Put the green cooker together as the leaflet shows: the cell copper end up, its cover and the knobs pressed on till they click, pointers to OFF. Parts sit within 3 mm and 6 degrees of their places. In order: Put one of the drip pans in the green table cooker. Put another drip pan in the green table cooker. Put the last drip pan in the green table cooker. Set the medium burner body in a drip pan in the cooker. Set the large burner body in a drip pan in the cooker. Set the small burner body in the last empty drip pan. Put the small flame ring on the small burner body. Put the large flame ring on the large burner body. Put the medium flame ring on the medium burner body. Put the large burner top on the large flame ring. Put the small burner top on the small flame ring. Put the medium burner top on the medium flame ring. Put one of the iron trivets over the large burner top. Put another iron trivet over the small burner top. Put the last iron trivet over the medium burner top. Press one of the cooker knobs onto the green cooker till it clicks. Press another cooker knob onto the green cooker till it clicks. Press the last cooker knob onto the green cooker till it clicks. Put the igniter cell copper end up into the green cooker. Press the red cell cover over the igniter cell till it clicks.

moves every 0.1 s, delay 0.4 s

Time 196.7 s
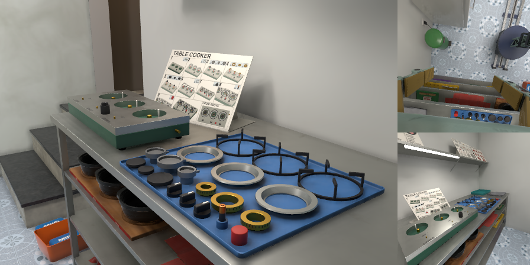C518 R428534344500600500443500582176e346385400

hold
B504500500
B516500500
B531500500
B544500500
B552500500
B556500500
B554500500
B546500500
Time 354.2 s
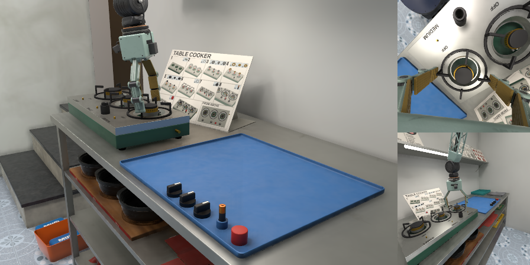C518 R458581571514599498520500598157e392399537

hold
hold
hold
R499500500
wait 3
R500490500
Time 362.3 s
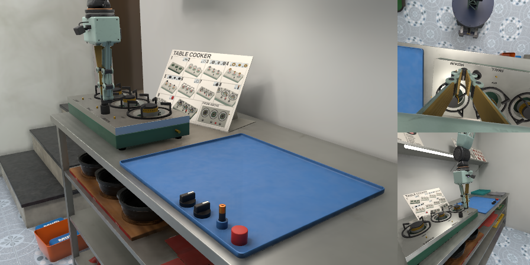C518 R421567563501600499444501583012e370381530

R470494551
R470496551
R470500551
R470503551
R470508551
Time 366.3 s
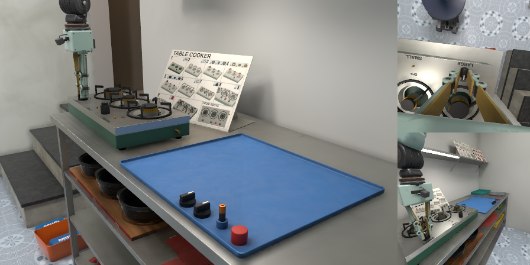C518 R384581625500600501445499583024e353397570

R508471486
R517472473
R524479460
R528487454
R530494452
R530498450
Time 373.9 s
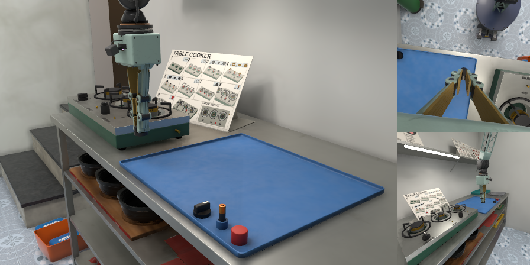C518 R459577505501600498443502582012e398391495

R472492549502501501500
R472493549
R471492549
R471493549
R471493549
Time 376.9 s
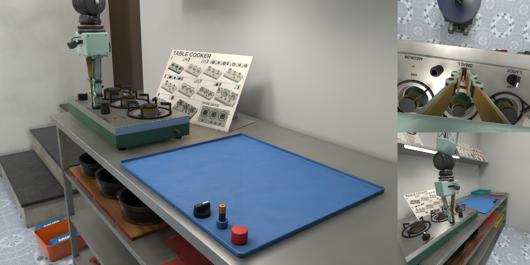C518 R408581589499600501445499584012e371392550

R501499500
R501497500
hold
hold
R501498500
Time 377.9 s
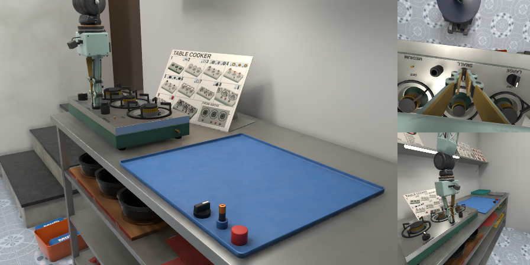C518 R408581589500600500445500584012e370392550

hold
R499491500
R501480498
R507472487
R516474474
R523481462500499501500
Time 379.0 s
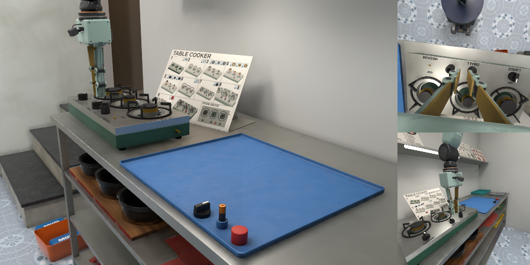C518 R414570580501600501445499583024e368384538

R529505452
R529505452
R529506452
R529507452498499499500
R529507452
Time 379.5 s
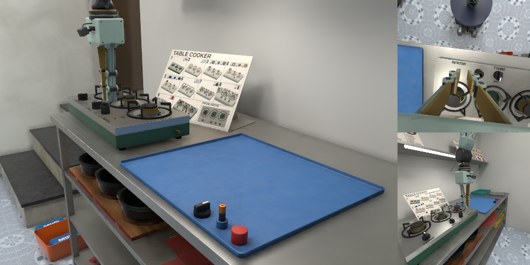C518 R430569552499600502444498583024e380383519

R530507451
R529507452
R529507452
R529507452
R530507452
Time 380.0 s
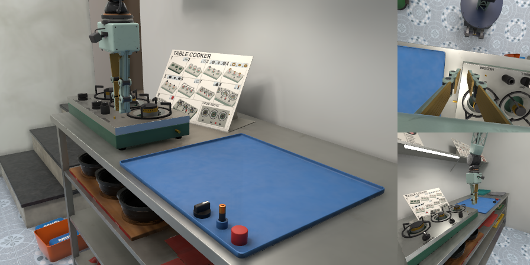C518 R446572527499600502443497582024e391387504

R530506452498499499500
R529507451
R529507452
R530507452
R530507452
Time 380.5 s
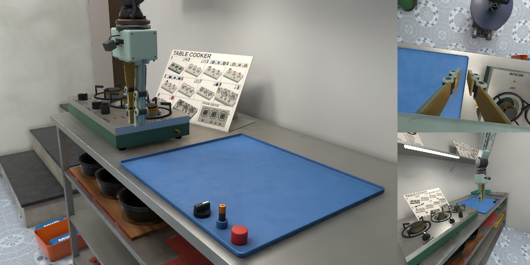C518 R461576502499600502443497582024e401392489

R529507452
R529508452
R530508452
R529509452498499499500
R529510452
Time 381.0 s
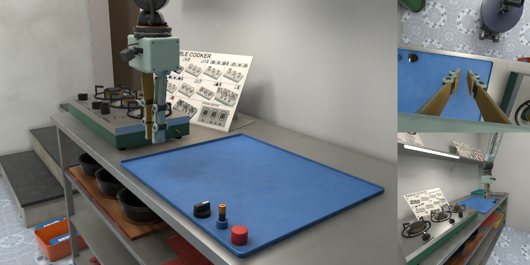C518 R475578480498600502443497582024e408397477

R529512453
R529512454
R527514457
R524517461
R517517473
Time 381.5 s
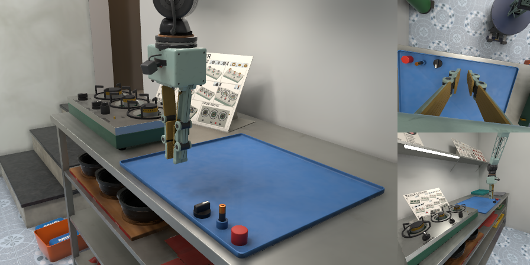C518 R490583455498600502442497581024e417407461

R510515485
R504509494
hold
hold
R501500501
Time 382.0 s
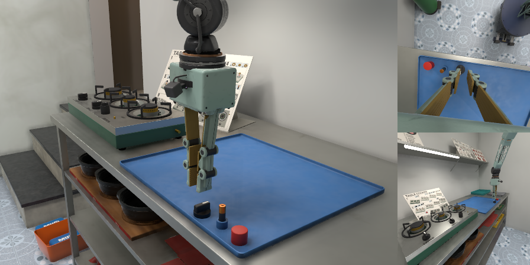C518 R502590434498600502442497581024e425419449

hold
hold
hold
hold
hold
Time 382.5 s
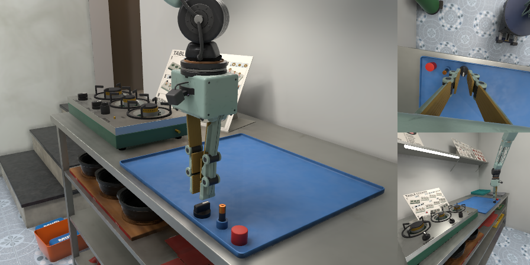C518 R504592433499600500442499581024e426421448

R500507500
R499514500
R500518500
R500515500
R500514500
R499513500
R500507500
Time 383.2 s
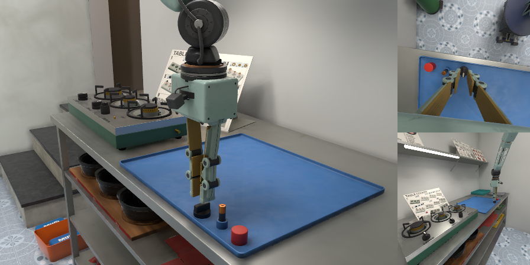C518 R503595433499600500442499581024e427422448

R500502500
hold
R500501501500500500476
hold
hold
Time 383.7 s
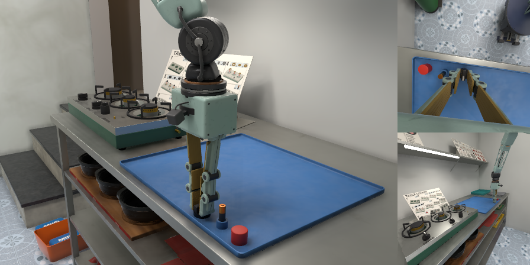C518 R503602433499600500442499581024e430426448

hold
hold
hold
hold
hold
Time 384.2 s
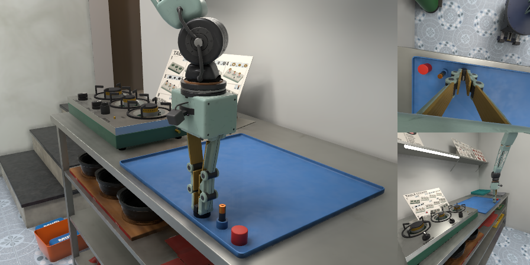C518 R503602433499600500442499581012e430426448

R499490501
R497479505
R489470518
R481472531
R476476541
R474480546
R472486549
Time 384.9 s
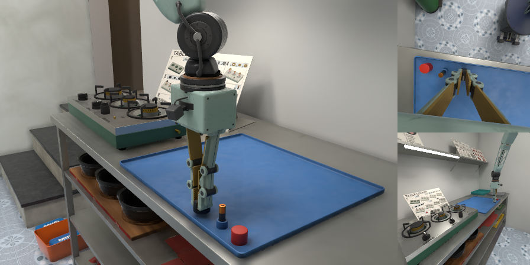C518 R502596434500600500442500581012e426420450

R471488549502501502500
R471490549
R471491549
R471492550
R471493549
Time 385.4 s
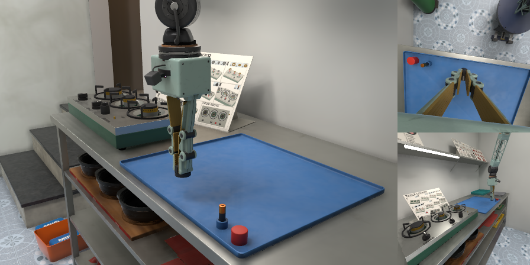C518 R489585457501600499442501582012e416406466

R470494549
R471494550501501501500
R471494550
R471494550
R471494550
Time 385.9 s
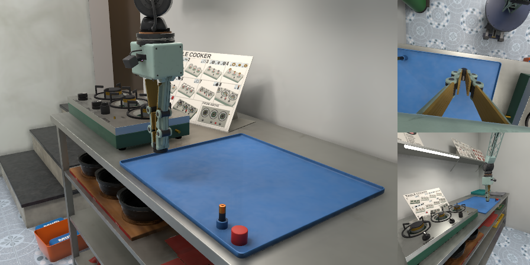C518 R475581480501600500443501582012e409398478

R470495550
R470494550
R471494550502501502500
R471495550
R471496550
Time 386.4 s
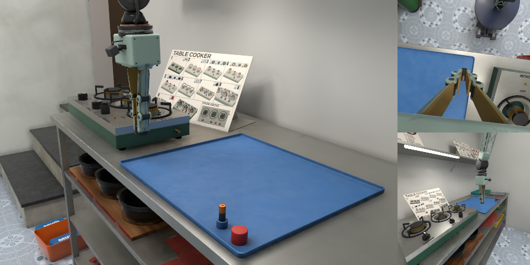C518 R460578506502600499444502583012e400392495

R471496550
R471497550
R474499545
R478501538
R486506525
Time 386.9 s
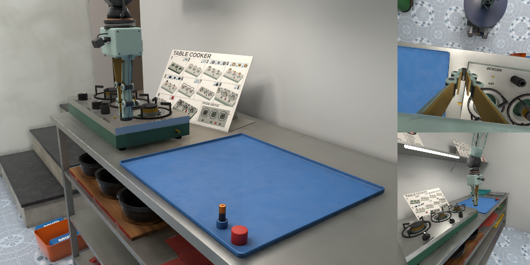C518 R444575531501600499445501583012e390387511

R493510512
R499509504
hold
hold
hold
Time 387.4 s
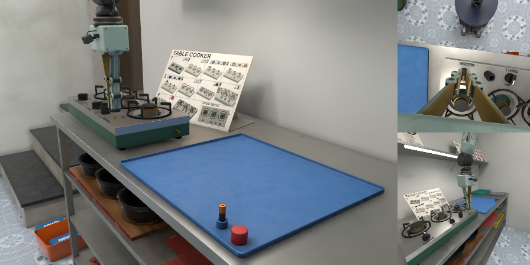C518 R431575552501600499444501583012e383387525

R500500500
R500501500
R500504500
R500508500
R499510500500500499500
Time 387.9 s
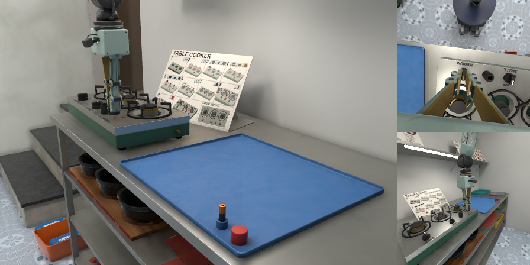C518 R431577553500600501444499583012e384388525

R499510500
R499509500
R500509500
R500509500
R500510500
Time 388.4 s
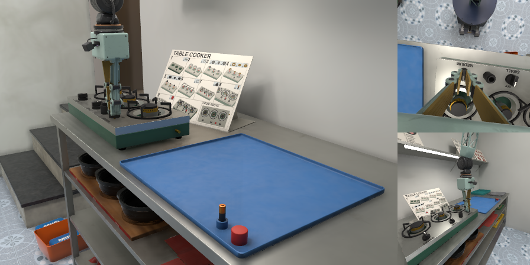C518 R431580553500600501444499583012e386390526

R500511500
hold
hold
R500506500
R500501500
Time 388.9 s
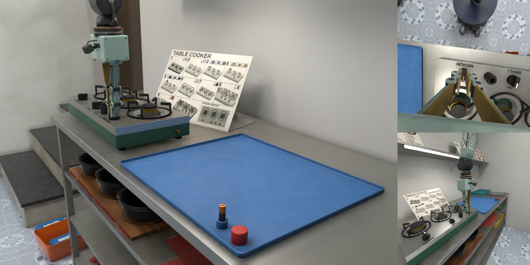C518 R431582553500600500444500583012e387391527

R500498500
R500497500
R500496500
hold
hold
R500498500
R500500500500500500512
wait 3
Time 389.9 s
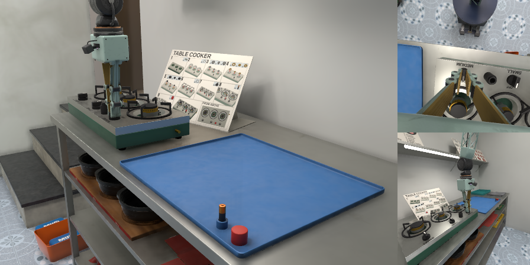C518 R431582553500600500444500583012e386391527

hold
hold
R500490500
R501479497500500500503
R508472485
R517474472
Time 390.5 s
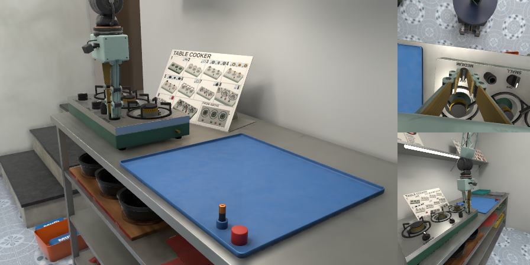C518 R431581553500600500444500583024e386391527

R525482460
R529490453
R531498450
R531501450
R531503450
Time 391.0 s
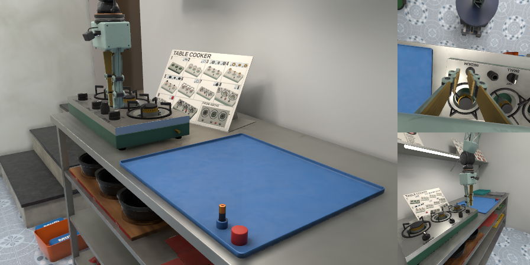C518 R437570543501600501444499583027e382384516

R531505450
R530506450
R531506450498500499500
R530507450
R531508450
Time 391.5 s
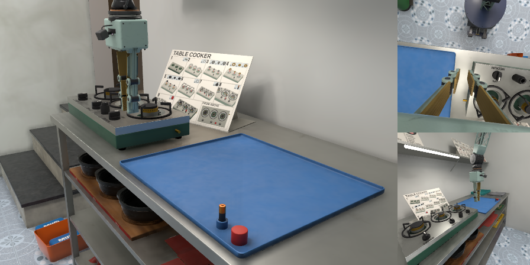C518 R454570517499600502444498583027e392386499

R531507450
R531508450
R530508451
R530508451
R531508450
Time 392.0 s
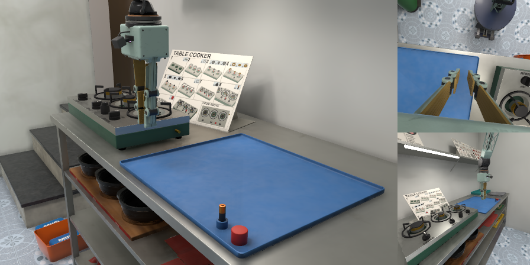C518 R468573494499600502444497583027e400391487

R531508450
R531508450498499499500
R531508450
R531508450
R530509451
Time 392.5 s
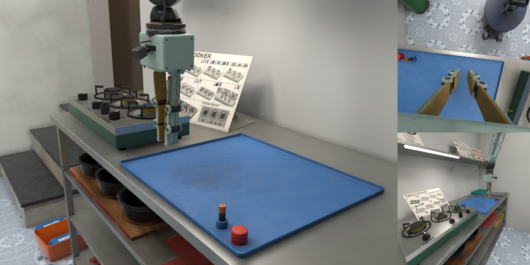C518 R485577466499600502444497583027e412401468

R531510451
R530510451
R529511453
R527511458
R520511469
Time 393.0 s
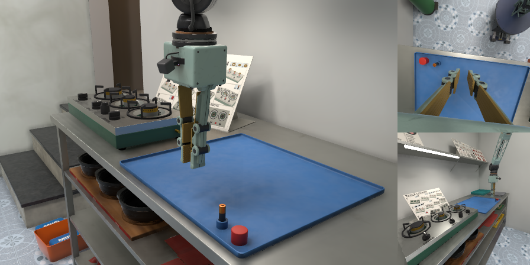C518 R501580440498600502443497582027e421413453

R513510479
R507506490
hold
hold
hold
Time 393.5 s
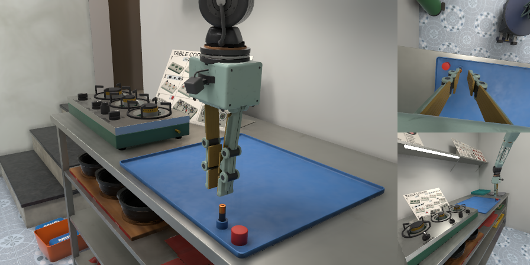C518 R513585422498600502444497583027e427423443

R500509500
R500517501
R500522501
R500517501
R500510500
